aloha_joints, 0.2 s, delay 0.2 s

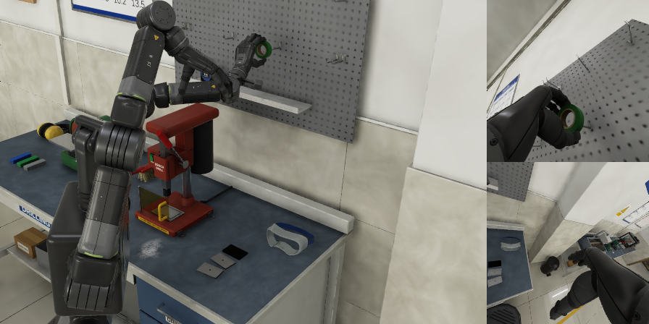R joints 168 -12 -99 26 123 -115 43, 298 51 706, 0 0 -100, 100 0 0, 96, tips 15 -12 123, 21 106 124, 4 106 125, -13 107 122, -28 104 102. L joints -16 127 17 77 -4 -59 120, 540 653 663, 67 74 -5, 9 -14 -99, 54, tips 15 -12 124, 21 -80 125, 4 -82 126, -13 -75 121, -27 -77 109. Torso joints 281. Camera 242 -1190 1152, 11 89 -45, 99 -12 2
[-0.275, 2.210, 0.303, 1.349, -0.063, -1.035, 2.098, 0.57, 0.015, -0.012, 0.124, 0.021, -0.080, 0.125, 0.004, -0.082, 0.126, -0.013, -0.075, 0.121, -0.027, -0.077, 0.109, 2.928, -0.206, -1.731, 0.459, 2.144, -2.013, 0.743, 1.00, 0.015, -0.012, 0.123, 0.021, 0.106, 0.124, 0.004, 0.106, 0.125, -0.013, 0.107, 0.122, -0.028, 0.104, 0.102, 0.281]

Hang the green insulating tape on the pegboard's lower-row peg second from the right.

[-0.402, 2.255, 0.323, 1.171, -0.086, -0.951, 2.198, 0.41, 0.016, -0.030, 0.122, 0.021, -0.071, 0.124, 0.004, -0.074, 0.124, -0.013, -0.073, 0.121, -0.027, -0.077, 0.109, 2.927, -0.204, -1.731, 0.462, 2.144, -2.012, 0.745, 1.00, 0.015, -0.012, 0.123, 0.021, 0.106, 0.124, 0.004, 0.106, 0.125, -0.013, 0.107, 0.122, -0.028, 0.104, 0.102, 0.281]
